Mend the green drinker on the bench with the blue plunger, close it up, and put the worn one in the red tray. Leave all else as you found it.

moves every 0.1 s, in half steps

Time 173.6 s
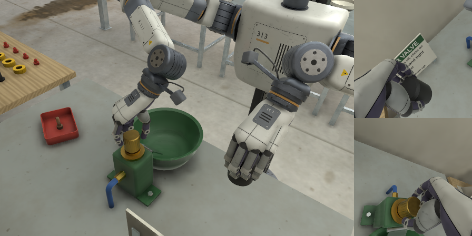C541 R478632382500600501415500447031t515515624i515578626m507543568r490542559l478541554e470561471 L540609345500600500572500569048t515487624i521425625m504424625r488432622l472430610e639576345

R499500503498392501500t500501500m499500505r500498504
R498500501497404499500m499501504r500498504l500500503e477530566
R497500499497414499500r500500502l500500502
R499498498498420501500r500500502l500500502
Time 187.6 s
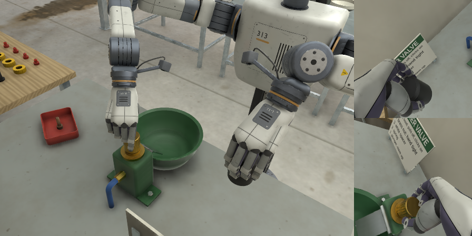C541 R478633382500600500511500401030t515516624i515578626m507543574r490541565l478539559e463574487 L540609345500600500572500569048t515487624i521425625m504424625r488432622l472430610e639575345

R499500498500414500500e488594477
R498502501500420500500t500505500i500494500e495590464
R500502500500480500500t500501500
R500502500500548500500t500515497i502483496m500500499r500500499l500500499
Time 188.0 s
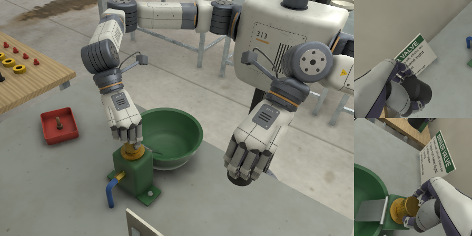C541 R478633382500600500552500415025t515518625i515573626m507543574r490541566l479539559e461589482 L540609345500600500572500569048t515487624i521425625m504424625r488432622l472430610e639576346

R503496501498584501500t502530491i504470490m500500497r500500497l500500497
R503496503498590501500t504535489i505466487
R503498501498586501500t505528492i505472490m500500497r500500497e503462510
R502496499500586500500t505525494i503473492m500500497r500500497l501501498
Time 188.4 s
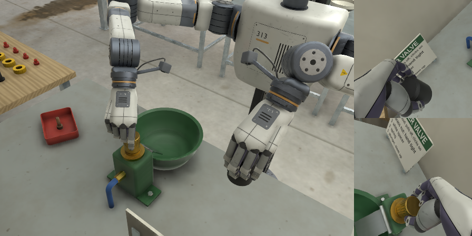C541 R477633382500600500494500400021t511521624i520571626m507543571r490541563l479539557e461583487 L540609345500600500572500569048t515487624i521425625m504424625r488432622l472430610e639576345

R504496499501586502500t508522495i498477493m500500497l501501498e507468470
R504498499501592502500t508519496i499480495m500500497r500500497l501501498
R502498499501600502500t507515497i501485496m500500497l500500498e516474432
R502498499500608500500t505511498i501488498m500500497r500501497l500500498
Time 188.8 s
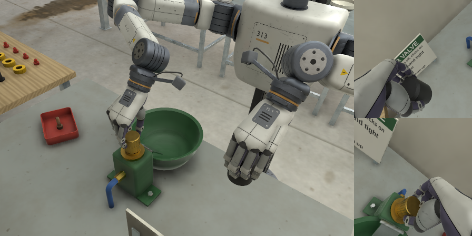C541 R478633382501600500434501425022t515521624i515572626m507543567r490541560l479540554e463578479 L540609345500600500572500569048t515487624i521425625m504424625r488432622l472430610e639576345

R503498497501612502500t504508499i501491498m500500497l500500498e530476404
R503498497501614502500t502507499i500492499m500501498
R503496497501614502500r499501499l500501499e542490398
R503498497503612501500t503510498i501490498e551476405
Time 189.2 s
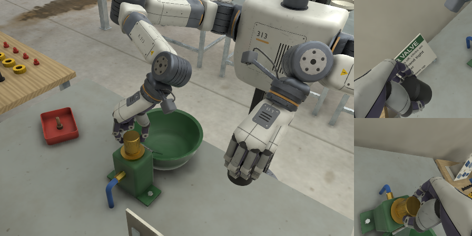C541 R478633382501600499400501496024t515520624i514572626m507544564r490542557l479541552e470575460 L540609345500600500572500569048t515487624i521425625m504424625r488432622l472430610e639576345

R501500497503612501500t503509499i502490498e565448409
R501496497503570501500t502505499i501495499e553444443
R501496497501488502500t500500501i500499500l500499500
R499498498500420500500t500497500i500502500r501500500e479470553
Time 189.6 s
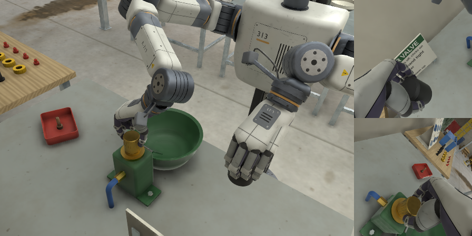C541 R478633382500600500407500537024t516520624i514574626m507544564r490542557l478541552e478567450 L540609345500600500572500569048t515487624i521425625m504424625r488432622l472430610e639576346

R499498503500392500500t499495500i500503500
R501498502500388500500t499494500i500506500m500499502r500500502l501500502
R501500502500386500500t499496500i500504500m500499506r500500503l501498503e458506598
R498500501500386500500t500499500i501501500m500500506r500499504l501499505
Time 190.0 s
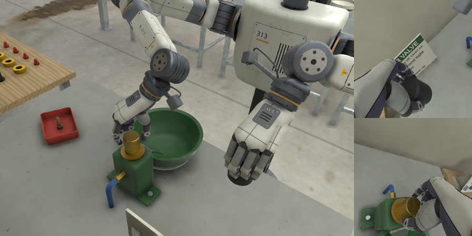C541 R478633382500600500405500470031t515515625i514578626m507544565r490542558l478540553e470565467 L540609345500600500572500569048t515487624i521425625m504424625r488432622l472430610e639576345

R499500503500386500500t500501500m500500506
R499500503500392500500m499500505l500500503e474526582
R498500501498406501500t500501500r500500502e486512561
R497498499497416499500l500500502
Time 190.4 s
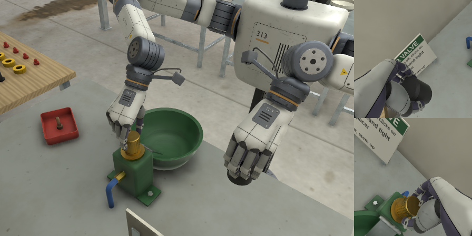C541 R478633383500600501455500411031t515515625i515578626m506543573r490541562l479539557e464569484 L540609345500600500572500569048t515487624i521425625m504424625r488432622l472430610e639576345

R497498499499420498500m500500501r500500502
R497498499499420498500r500500502
R498500501500422500500l500500501e487558500 Lt501475496r499502499
R498502501498418501500r500500502e487584485
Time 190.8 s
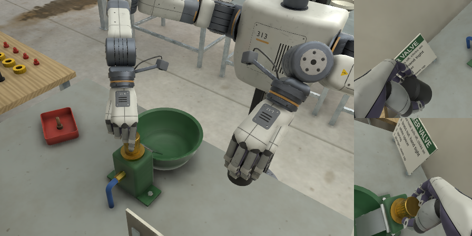C541 R478632382500600500517500401030t515515625i515578626m506543574r490541564l479539559e462577487 L540609345500600500572500569048t515487624i521425625m504424625r487432621l472430610e639576346

R498502501500410500500e493588465
R498502501500402500500r500499501
R500502500500396500500
R500500500500390500500t500510500i500490500
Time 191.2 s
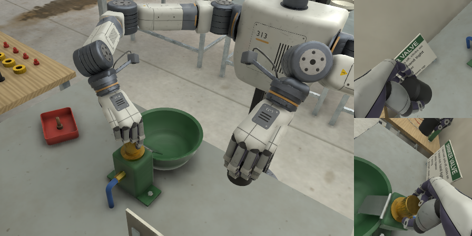C541 R477633383500600500575500434030t515515625i515578626m506543574r490540566l478539560e462591476 L540609345500600500572500569048t515487624i521425625m504424625r487433621l472430610e639575345

R500500500500386500500t500512500i500487500
R500498500500404500500t500512500i500500499e535494402
R500500500500446500500t500509498i502486497
R499500503501482502500t503532488i506464487m500500497r500500498l501500498
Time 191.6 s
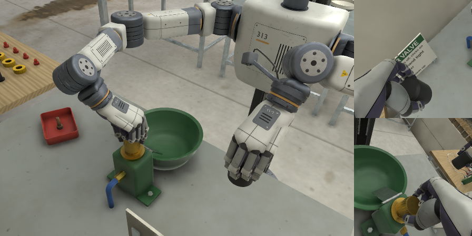C541 R477633382501600500600499492022t516522625i515576626m506543574r490540566l478539560e468591459 L540609345500600500572500570048t515487624i521425625m504424625r487433621l472430610e639576346

Rt506549474i510447472r500500497
Rt508554468i508445466m500500497l501500497
R499500503500512500500t513554468i503445465m500500497r500500497
R502498499498542501500t514552469m500500497r500500497l501500497
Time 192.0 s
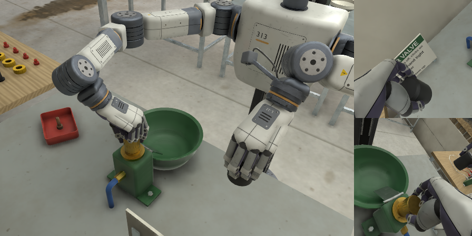C541 R477633383501600500600499491018t511527623i516577624m506543570r491540563l479539557e468592459 L540609345500600500572500569048t515487624i521425625m504424625r487433621l472430610e639576346

R506496500501564502500t513549471i510441466m500500497
R509496501500564500500t511547472m500500497r500500497l500500498
R508496499498556501500i511439466m500500497l500500498e483494556
R508496498498552501500t508547472m500500497r499500497l500500498e486490555
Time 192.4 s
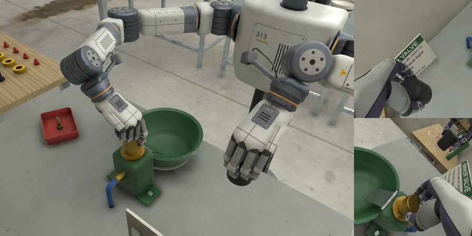C541 R477633383500600500587500451017t517528623i514578624m506543566r491540559l479539554e464592472 L540609345500600500572500569048t515487624i521425625m504424625r487433621l472430610e639576346

R508496499497550499500e489488550 Lt500474496r501500500
R508496498497548499500i512440467m500501498r499501498l500501498
R507496496500550500500
R507496496500550500500
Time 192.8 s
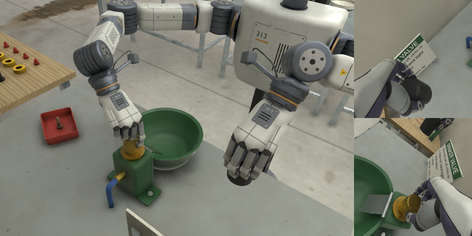C541 R477633384500600501565501424018t513529623i515578624m506544564r490540557l479540552e462590480 L540609345500600500572500569048t514487625i521425625m504424625r487432621l472430610e639576345

R505496496497546499500m500501499r500502499l500501499
R504496494496534499500
R502496493498524501500
R502496493498520501500t515547472r500501499l500501500
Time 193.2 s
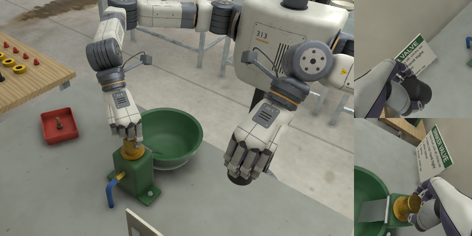C541 R478633384500600501546500411018t509529623i517578624m506545563r490542556l478541551e461588485 L540609345500600500572500569048t514487625i521425625m504424625r487432621l472430610e639576345

R502496493498520501500
R502494493498520501500
R502494493498520501500
R502496493498520501500t516547471i510440467e501484508
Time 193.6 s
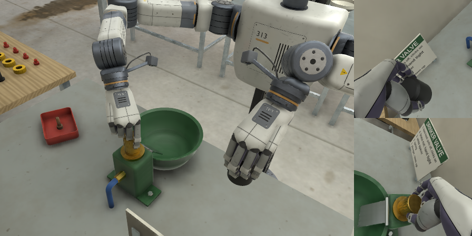C541 R478633384500600501535501406018t510529623i517578624m506545563r490543556l478542551e461587486 L540609345500600500572500569048t514487625i521425625m504424625r487432621l472430610e639576345

R502496493498520501500
R502496493498520501500
R501500497500498500500t518548471i510440468
hold
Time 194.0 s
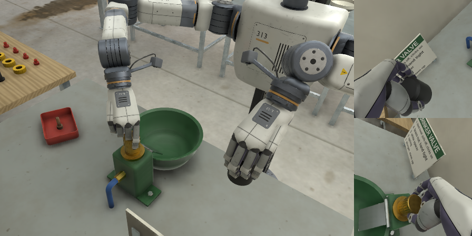C541 R478633384500600501529501404018t509529622i517578623m506545563r490543556l478542551e461586487 L540609345500600500572500569048t514487625i521425625m504424625r487432621l472430610e639576345

hold
R501500497t518548470i511440468 Lt502474495
hold
Rt516541478i508446476
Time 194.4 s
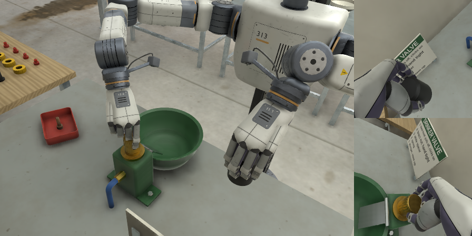C541 R478633384500600501532501405018t510529623i516578623m506545563r490543556l478542551e461586487 L540609345500600500572500569048t515487625i521425625m504424625r487432621l472430610e639576346

R501500497500496500500t507517495i501478496
R501500497500490500500t500499500i500501500
R502500499500486500500t500498500i500504500
R502500499500484500500t500497499i500506500
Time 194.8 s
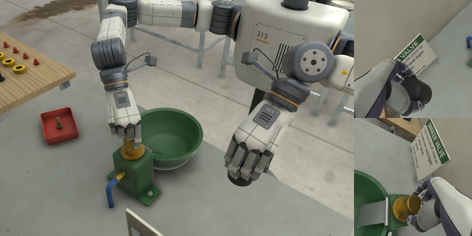C541 R478633384500600501538501408022t510525623i516580624m506545563r490543556l478542551e461587486 L540609345500600500572500569048t515487625i521425625m504424625r487432621l472430610e639576346

R500500500498482501500t503481500i500514501m500499505r500498503l500500502
R500498500500482500500t504479500i499510501m500498507r500498506l501498505
R500476500500488500500t504485501i499503501m500498508r500499505l500498503
R500448500t502497501i499494501m500500506r500500503l501498505
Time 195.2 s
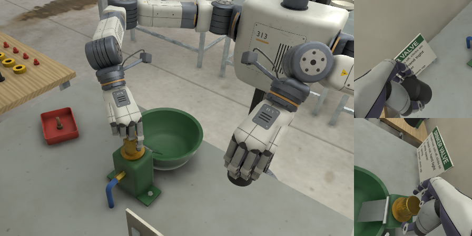C541 R478632384500600501549501413045t513507623i515591625m506543570r490541561l478540555e461588484 L540609345500600500572500569048t515487625i521425625m504424625r487432621l472430610e639576346

R497428503m500500504r500500502l500500503e503466497
R494424506t501503500r500500502
R486436515500506500500t501502500m500500502r500500502l500500502
R476456523500516500500r500500502
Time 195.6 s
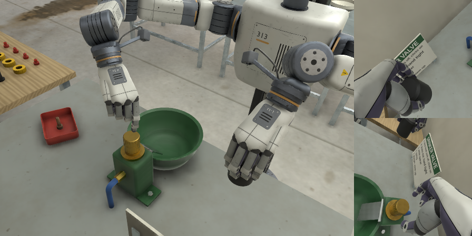C541 R476617385499600500548501412040t515509624i515585626m506543574r490541563l478540558e462582485 L540609345500600500572500569048t515487625i521425625m504424625r487432621l472430610e639576346

R466474532500526500500r500500502
R460482538500532500500r500500502l501500501 L497500503
R454488545500538500500 L478500516500504500500
R450490546500538500500e502492558 L453500530500508500500
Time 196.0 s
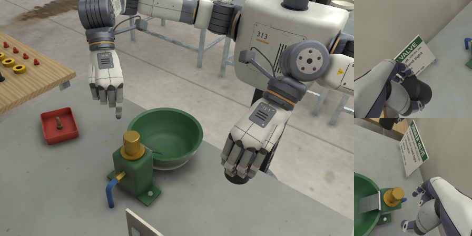C541 R467613394499600500524500403040t515509624i515585626m506543574r490541565l479540559e461581495 L537609347500600500573500568048t515487625i521425625m504424625r487432621l472430610e637576346

R445492550500538500500r500499501 L426500545500510500500
R445492550500538500500l500499500 L410500554500512500500
R447492549500538500500 L404500561500514500500e405490518
R447490549500538500500 L406500560500514500500e407490524
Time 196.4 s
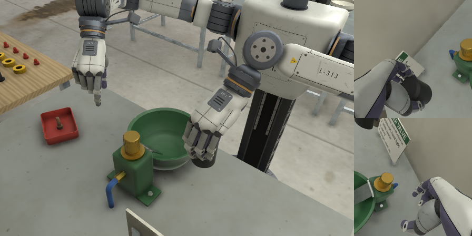C541 R455611404500600500496500400040t515509624i515585626m506543574r490540566l479539559e462580506 L519609358501600500579499561048t515487625i521425625m504424625r487432621l472430610e620574347

R447490551500538500500 L406498560498514501500e407490530
R447490551500538500500 L406498560499514503500e409492536
R447490549500538500500 L404498561501514502500
R447492549500538500500 L404500561500514500500
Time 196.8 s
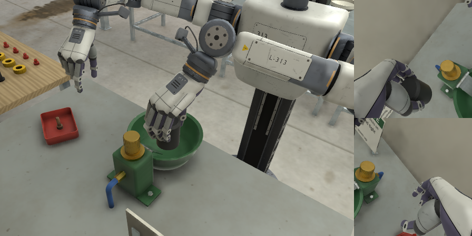C541 R445609413500600500472500404040t515509624i515585626m506543574r490540566l479539559e463581515 L501609369500600500584500554048t515487625i521425625m504424625r487432621l472430610e600572355

R448492548500538500500 L406500560500514500500
R448490548500538500500 L410502559501514502500
R450490548501536502500 L424506550501512502500e434504551
R455492542501532502500 L441514538499510503500e450504541
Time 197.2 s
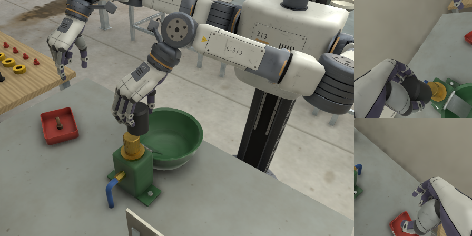C541 R434607423500600500447500415040t515509624i515585626m506543574r490540566l479539559e465582521 L482609380501600500589499545048t515487625i521425625m504424625r487432621l472430610e582574366

R466494532500526500500 L465528522
R477494520500518500500 L486542509
R487496511 L496542501500500500500
L499532498
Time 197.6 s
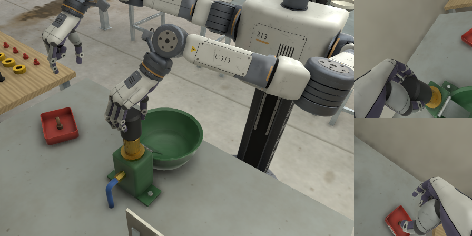C541 R428606428500600499436500423040t515509624i515585626m506543574r490540566l479539559e465583523 L477616383500600500590500543048t515487625i521425625m504424625r487432621l472430610e578577368

R501500502500502500500 L500528500
L502528499t502474495i498514497r500500501
R500500500 L502538499
L500546500
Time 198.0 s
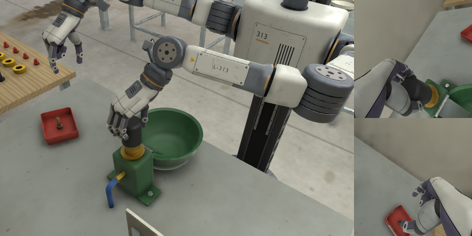C541 R428606428500600499435500424040t515509624i515585626m506543574r490540566l479539559e465583523 L477624383500600500590500543048t515487625i521425625m504424625r487432622l472430610e579581367

L500548500
L500542500r500499500e503518495
L500524500e503508497
hold
